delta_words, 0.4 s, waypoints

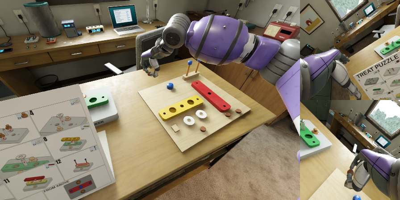R -2 313 464, 0 100 0, -64 0 77, 9, tips 18 30 107, 18 62 108, 7 45 64, -10 42 57. L -512 93 44, 0 100 0, 46 0 -89, 96, tips 15 12 123, 21 -106 124, 4 -106 125, -13 -107 122. Base. Head -27 45. Camera 440, 0 71 70, 100 0 0

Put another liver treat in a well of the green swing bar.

R left 143 down 9 near 51 ccw 10 close 9t500501499i501496498m500500500r500500500 L right 0 B500500500
